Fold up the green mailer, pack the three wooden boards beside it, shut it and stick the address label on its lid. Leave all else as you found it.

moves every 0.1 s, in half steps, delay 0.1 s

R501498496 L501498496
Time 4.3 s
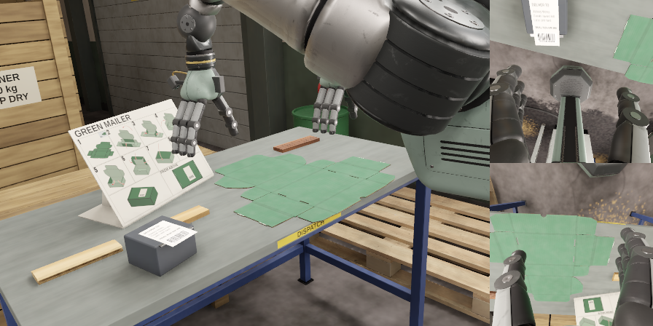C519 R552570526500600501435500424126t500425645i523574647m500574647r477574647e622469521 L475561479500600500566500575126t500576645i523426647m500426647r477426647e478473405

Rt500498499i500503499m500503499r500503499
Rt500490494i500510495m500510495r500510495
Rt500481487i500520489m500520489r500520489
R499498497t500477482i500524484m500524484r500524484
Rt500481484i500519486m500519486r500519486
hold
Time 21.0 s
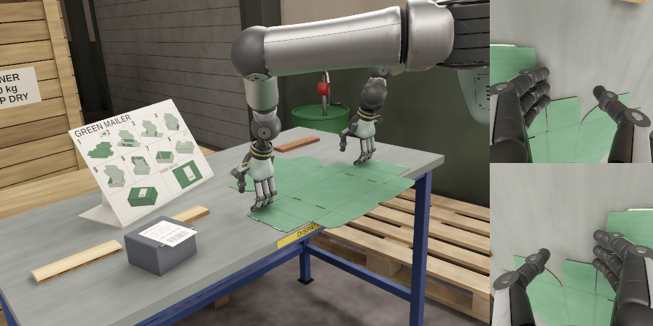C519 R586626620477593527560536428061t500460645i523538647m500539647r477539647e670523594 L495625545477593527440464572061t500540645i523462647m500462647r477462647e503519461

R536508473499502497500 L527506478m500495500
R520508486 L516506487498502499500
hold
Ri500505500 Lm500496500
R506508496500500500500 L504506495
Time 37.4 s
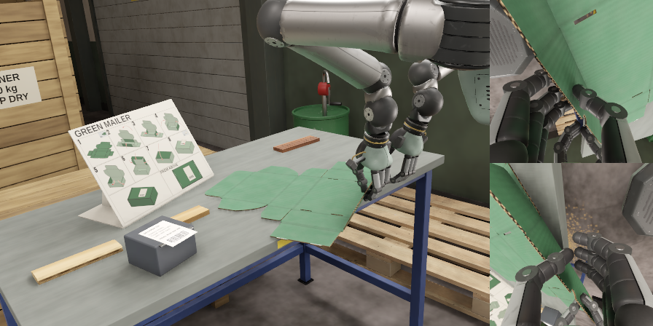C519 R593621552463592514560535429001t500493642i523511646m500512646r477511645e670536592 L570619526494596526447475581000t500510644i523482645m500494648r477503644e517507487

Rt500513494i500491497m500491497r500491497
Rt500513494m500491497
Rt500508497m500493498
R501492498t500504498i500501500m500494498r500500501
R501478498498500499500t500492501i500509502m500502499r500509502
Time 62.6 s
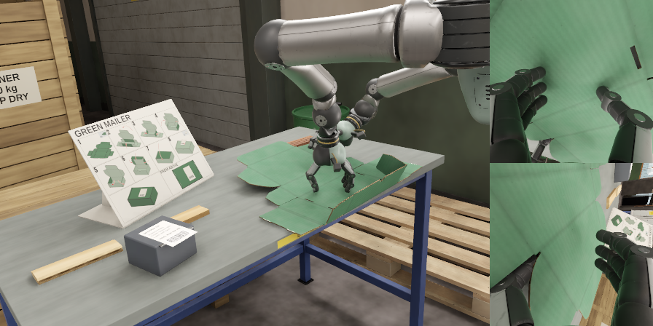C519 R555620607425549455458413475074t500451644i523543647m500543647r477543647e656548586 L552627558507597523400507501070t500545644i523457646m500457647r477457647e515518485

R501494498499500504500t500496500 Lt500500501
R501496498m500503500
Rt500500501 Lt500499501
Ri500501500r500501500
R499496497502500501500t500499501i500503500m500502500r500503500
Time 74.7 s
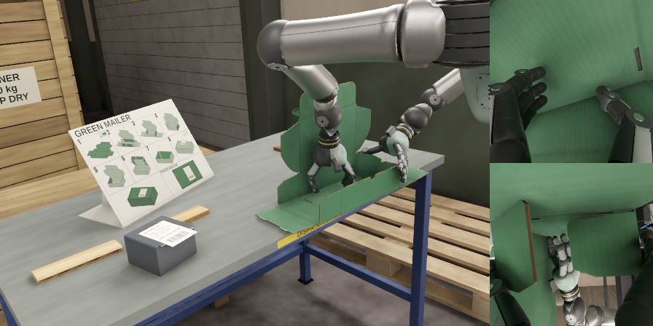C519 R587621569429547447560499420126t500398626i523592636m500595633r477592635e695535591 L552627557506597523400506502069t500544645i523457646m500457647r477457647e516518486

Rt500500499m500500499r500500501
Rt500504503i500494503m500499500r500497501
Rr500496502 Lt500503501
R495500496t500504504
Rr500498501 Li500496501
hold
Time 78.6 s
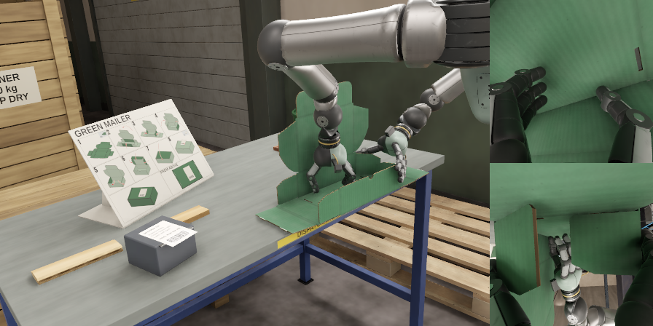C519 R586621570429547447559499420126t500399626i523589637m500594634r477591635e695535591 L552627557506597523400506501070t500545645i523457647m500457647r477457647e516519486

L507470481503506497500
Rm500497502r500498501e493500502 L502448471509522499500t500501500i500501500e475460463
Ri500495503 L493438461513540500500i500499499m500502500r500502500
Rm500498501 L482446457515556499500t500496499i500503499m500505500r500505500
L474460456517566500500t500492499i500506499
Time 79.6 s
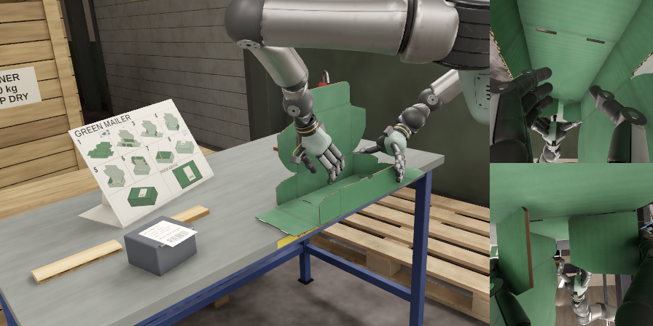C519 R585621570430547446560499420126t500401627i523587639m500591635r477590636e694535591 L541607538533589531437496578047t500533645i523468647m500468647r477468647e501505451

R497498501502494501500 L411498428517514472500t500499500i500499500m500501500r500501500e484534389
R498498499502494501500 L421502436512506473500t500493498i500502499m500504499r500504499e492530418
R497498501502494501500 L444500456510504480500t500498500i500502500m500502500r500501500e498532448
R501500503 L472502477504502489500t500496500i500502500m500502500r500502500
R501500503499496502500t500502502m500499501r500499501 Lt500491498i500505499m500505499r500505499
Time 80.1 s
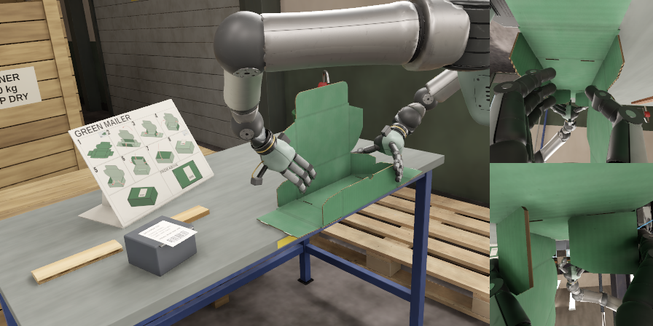C519 R584621571432548444564500423126t500401627i523586639m500591635r477590636e692535591 L523607524553577537443500582039t500529645i523471646m500471646r477471646e498513430

R502502501 Lt500500501i500500501m500501500r500501500
R503504499 Lt500503500i500500501
Lt500505501
hold
hold
hold
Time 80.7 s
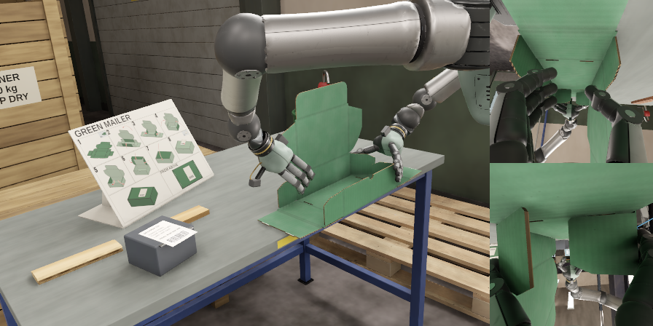C519 R584621571433547442565499424126t500401628i523586639m500591636r477590636e691535592 L523607524553577537443500582039t500529645i523472647m500473646r477472646e499513430

hold
hold
L502498501
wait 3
L485506482503492497500t500497500i500503499m500503500r500503500
L467514468508486495500t500495499m500502500r500502500
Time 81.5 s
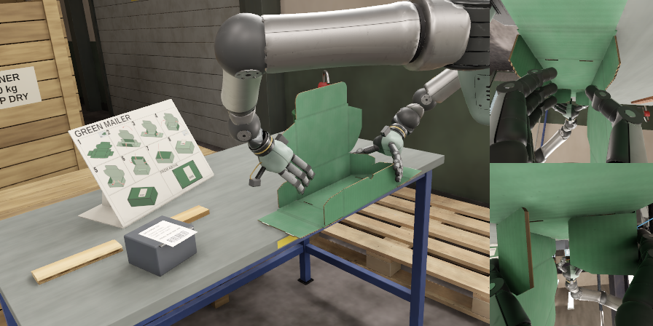C519 R585621571433547442565499424126t500401628i523586639m500591636r477590636e691535592 L522608523552576539441500580038t500529645i523473647m500473646r477473646e499514428

L450524468512484492500t500499500i500502500m500501500r500501500
L434532482512482492500t500498500i500501500m500501500r500501500
Ri500495503m500498501r500497502 L427540518507488494500t500492498i500504499m500504499r500504499
L432540556t500500501i500501500m500501500r500501500
L439532578
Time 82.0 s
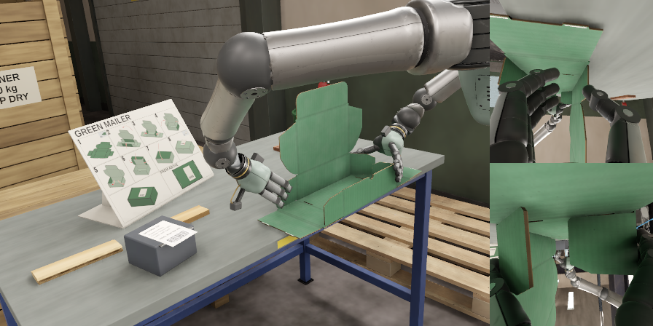C519 R585621571433547442565499424126t500401628i523586639m500590636r477590637e691535592 L505617525552569550432498574029t500523644i523476646m500476646r477476646e499521431

L448526581t500503501
L481516578t500502500
L514510576
L533502561
L538500540
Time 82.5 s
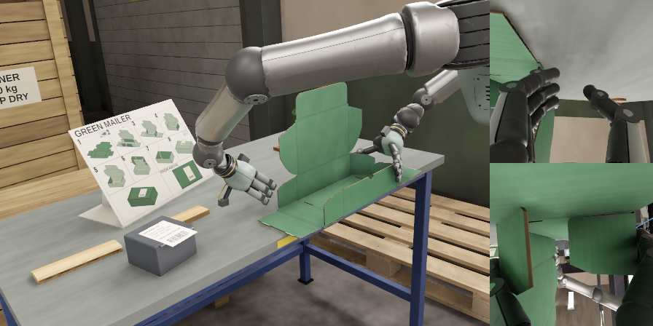C519 R585621571433547442565499424126t500401628i523586640m500589637r477590637e691535592 L502621546552569549432499574033t500526645i523476646m500476646r477475646e501528451

Rt500503502i500496502 L534498511
Rt500504503 L528498483t500499500r500501500
Ri500495503m500498501r500497502 L530498466503500499500e493492467
Rt500504503i500494503r500496502 L541500460504504495500i500501500m500501500
Rt500504503i500494503m500497501r500495502 L551502468508514490500t500497499
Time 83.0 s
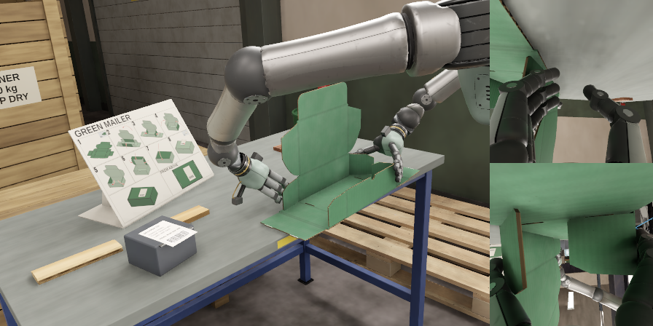C519 R585621571433547442565499424126t500404630i523583641m500588637r477588637e691535592 L511621542554568550433498574032t500526645i523476646m500476646r477476646e500527445

Rt500504503m500498501r500496502 L553504484512524485500t500499500
Rt500505504r500497502 L556504504511532483500
Rm500499501r500497502 L555504518509530482500
Ri500497502r500496503 L545502523507522486500
Rm500498502r500494504 L532502518505514491500t500499500i500501500m500501500r500501500
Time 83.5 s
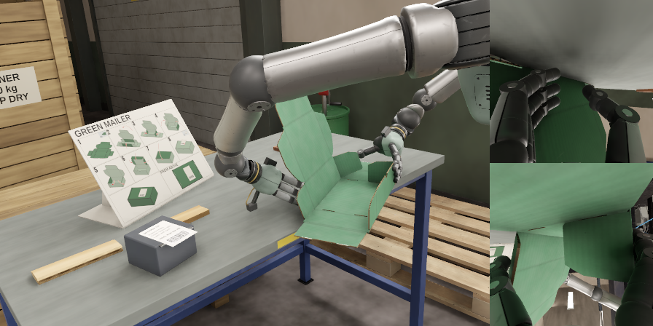C519 R585622571433547442565500424126t500408634i523580643m500586638r477586639e691535592 L525623543574555540453499588030t500525645i523476646m500477646r477477646e503532454

Rt500504503i500497502m500498502 L522500515503500497500t500498500r500500501
Rt500505503i500497501m500497502 L517500511500488500500t500493498i500503499m500503499r500503499
Rt500505504i500497502m500496502r500495503 L513498511500484500500t500487496i500507499m500506499r500506499
Rt500504503i500497502 L510496512500486500500t500486495i500508498m500507498r500507498
Rt500501501i500499501r500496502 L507498511500488500500t500485494i500509498m500509498r500508498
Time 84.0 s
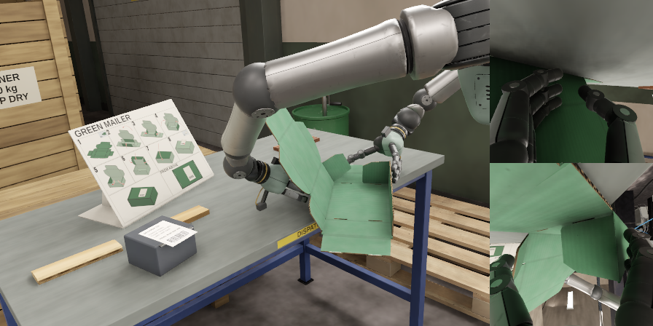C519 R585621571433547442565500424126t500412637i523576645m500582641r477583641e691535592 L529623547572553545447499585014t500514642i523482645m500482645r477482645e503535453

Rt500499500i500499501m500499501 L505498508500488500500t500490497r500507499
Rt500499500 L504496506500490500500t500492498i500506499m500506499r500506499
R501498498 L502498505500492500500r500504499
Rr500497502 L502498505500494500500t500495499i500505499m500505499r500505499
Ri500512493m500506497r500506497 L503498503t500494498i500505499m500506499r500505499
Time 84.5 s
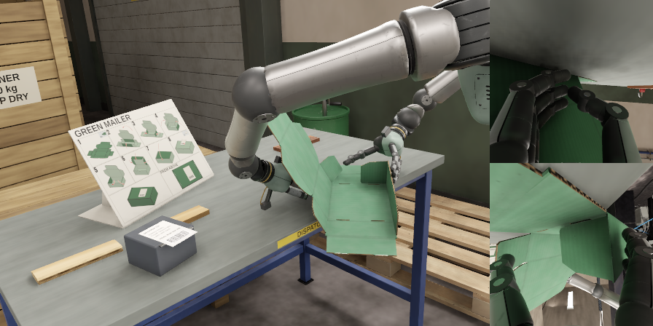C519 R585621571433547442565500424126t500412637i523575646m500581642r477581642e691535591 L530623550568553551440500580000t500503639i523491643m500489644r477491643e503536450

Rt500498499i500513492m500508496r500509494 L502498501501498503500t500496499i500503500m500505499r500503500
Ri500511493m500506496r500509494 Lt500501502i500499501m500503500r500499501
Ri500505496r500506495 L501498498500500500500t500507504i500496502m500500501r500496502
Lt500508505i500495503m500499502r500495503
Lt500506503i500497502m500500501r500497502
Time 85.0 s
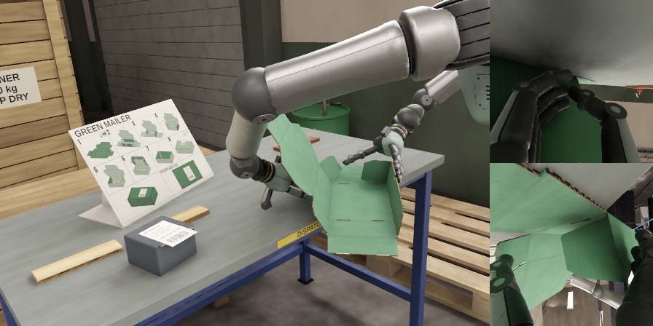C519 R585621571433547442565500424126t500410636i523588638m500588638r477592635e691535591 L530623550567553552439499580001t500507642i523490645m500489646r477490645e503536450

Lt500495498i500503499m500505498r500503499
Rr500499501 Lt500485493i500509497m500510496r500508497
R499500502r500498502 Lt500484492i500509497r500509497
Rr500497503 Lt500488494m500508497
Rr500496503 Lt500495498i500501500m500507498r500501500
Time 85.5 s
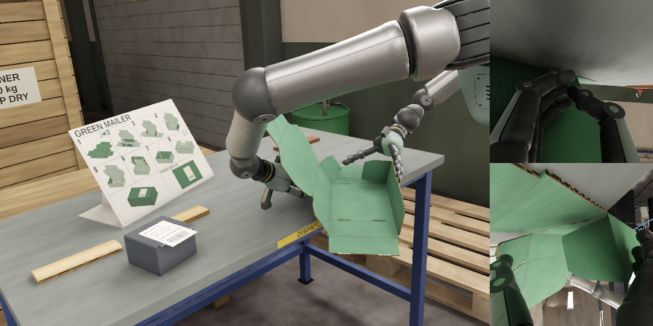C519 R584622571433547442565500424126t500410636i523588638m500588638r477592635e690535592 L530623550567553552440499580000t500502641i523498643m500490646r477498643e503536450

R500498500r500495503 Lt500502501i500496502m500504500r500496502
Lt500507503i500494503m500501501r500493503
Rr500495503
Lt500502501i500498501m500502499r500497501
Rr500496502 Lt500493497i500503499m500506498r500503499
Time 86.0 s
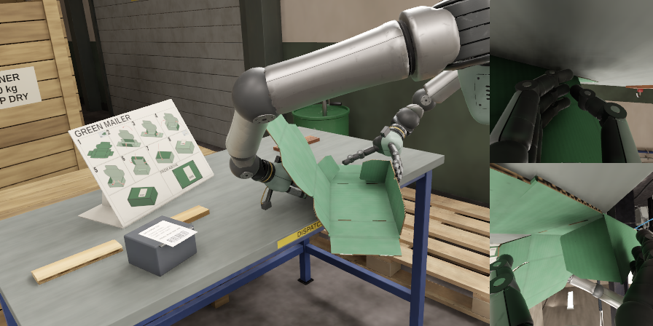C519 R584621572433547442565500424126t500410636i523588638m500588638r477589637e690535592 L530623550567553552440499580000t500508643i523493646m500491647r477492645e503536450

L503496499t500485492i500508497m500509496r500508497
R500500500 Lt500484492i500508497m500510496r500508497
L501498498t500493496i500502499m500506497r500502499
Lt500501500i500497502m500504499r500497502
Lt500506502i500494503m500502500r500494503
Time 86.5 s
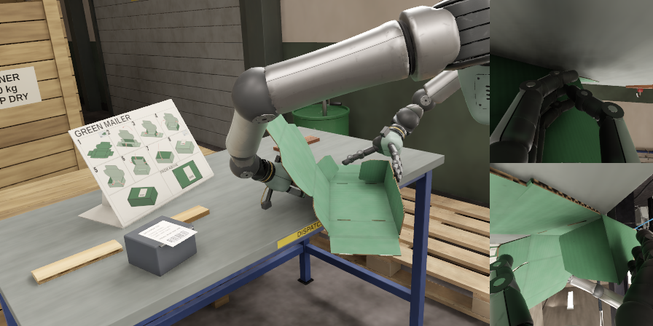C519 R584622572433547442565500424126t500410636i523588638m500588638r477587638e690535592 L530622550567553552440499580000t500503641i523498644m500490646r477498643e503536450

Li500495502
R501498498r500499501 L494498498t500505502i500495501m500499500r500494502
L484496498t500511502i500490501m500493500r500489501
L471496498t500516502i500485501m500487500r500487501
L460498498t500515501i500486500m500487500r500487500
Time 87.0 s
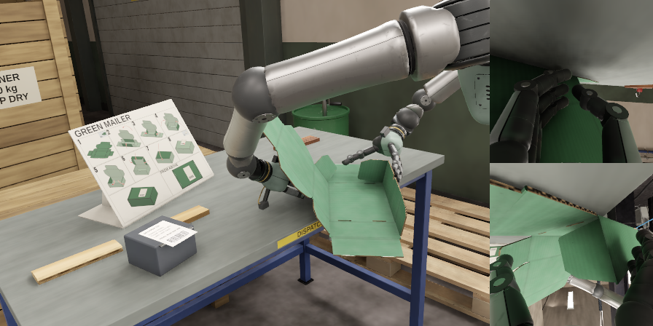C519 R584622572433547442565500424126t500410636i523588638m500588638r477587638e690535592 L526622550567553552439499580012t500515644i523486646m500485647r477486646e503536450

Rr500501500 L454498498i500491500m500492500r500488500
Rr500501499 L454496498r500494500
Rr500501499 L460496498
L473496498
L484498498r500501500
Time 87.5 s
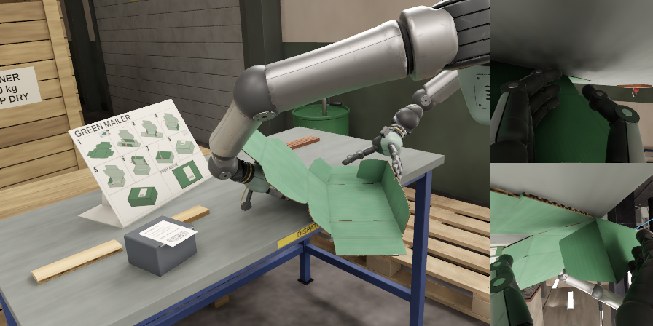C519 R584622572433547442565500424126t500410636i523588638m500588638r477588637e690535592 L515622550567553552439499580030t500525645i523478646m500477647r477476646e503536454

hold
hold
L485498488
L469498475
L461498451
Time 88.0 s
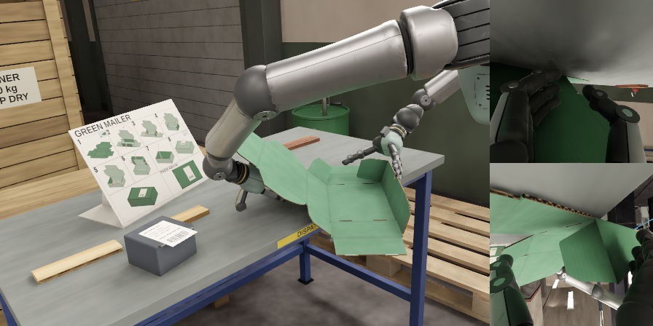C519 R584622572433547442565500424126t500410636i523588638m500588638r477589637e690535592 L511622548567553552439499580030t500525645i523477646m500477647r477477646e503536454

R503498499 L462498426
R513496505t500496497i500504497m500504497r500504498 L463494411
R527494514t500493494i500508495m500508495r500508495 L463490409
R540492530494502498500t500490491i500511493m500512493r500511493 L463486409
R542486541487506495500t500490491i500511493m500511493r500510493 L465484412
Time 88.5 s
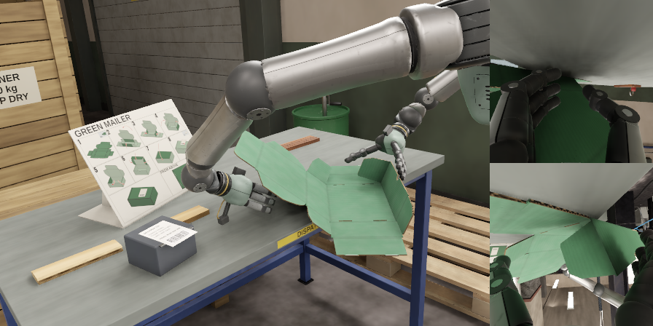C519 R589621575433546442565498424126t500405632i523596633m500596633r477596633e694534591 L499620525567553552439499579030t500525645i523477646m500477647r477477646e500531439

R524480545478510492500 L475482414495502502500
R504474542466512487500t500496496 L489478415491502507500
R489470541459514485500 L511474414485504511500
R483468541455516483500 L532472414477506515500e502452437
R481468540455518483500 L542470415473506520500e510464427
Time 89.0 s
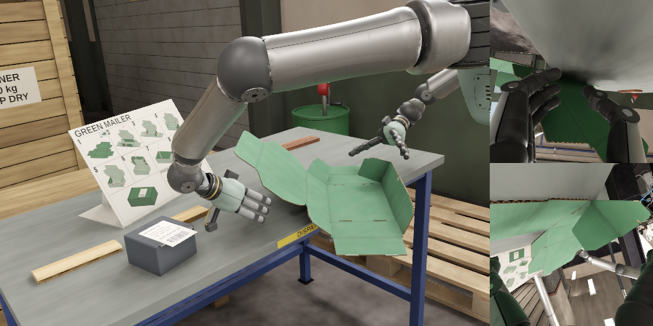C519 R590614588430535437553465422126t500398625i523603628m500602629r477601630e693537591 L498615502563564544441503580030t500525645i523477646m500477647r477477646e499519421

R481468540455518483500 L545470419473506520500e514476428
R482468538456516486500 L549470433474504518500e515488437
R482472536460516487500 L556470453477502517500e513486449
R486480525472512489500 L569472492479496516500e512488474
R494486517481508493500 L583472525482488515500
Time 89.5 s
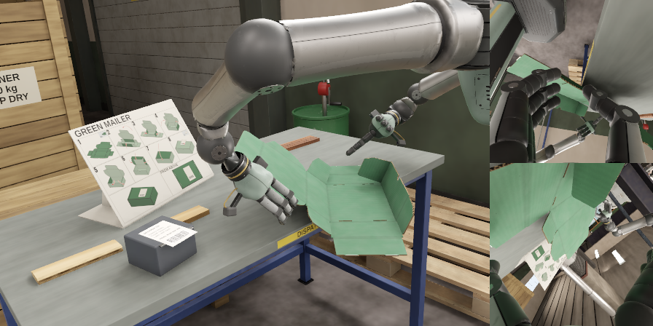C519 R585606597425521437535432435126t500398625i523603628m500602629r477601630e688543589 L513608487550582528439510579030t500525645i523477646m500477647r477477646e504514403

R497492507 L589474537482484513500
R501498503498502499500 L588474539484484513500
L589472542486484514500
L589472542487484512500
L590474540485484511500e482474589
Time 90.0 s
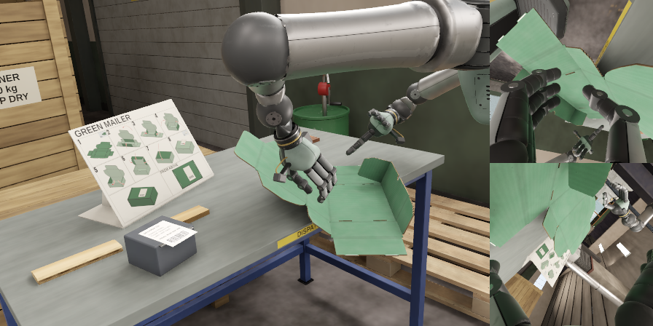C519 R585605599424520438532429438126t500398625i523603628m500602629r477601630e688544589 L536601498535591522427512567030t500525645i523477646m500477647r477477646e501512412

R501498498 L590476540484484513500
L590474540484482513500
L588478539484482513500
L589488537488478515500
L591498536491472518500e531470663
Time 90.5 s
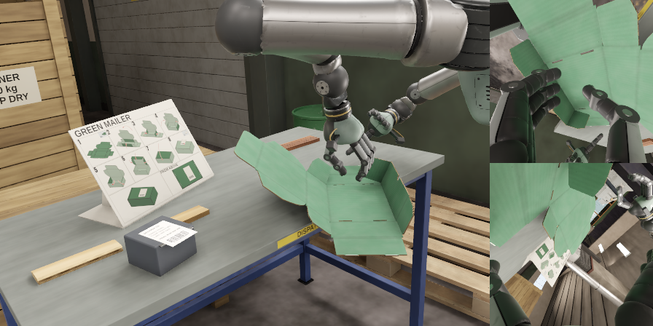C519 R584605599424520438532429438126t500398625i523603628m500602629r477601630e688544589 L560596509519597513415509552030t500525645i523477646m500477647r477477646e500504447

L592510532495468519500e554464674
L588518533496466522500e582474680
L592522532498464523500e609492682
L589522531498466523500e626498660
L574518524497472518500e620488620
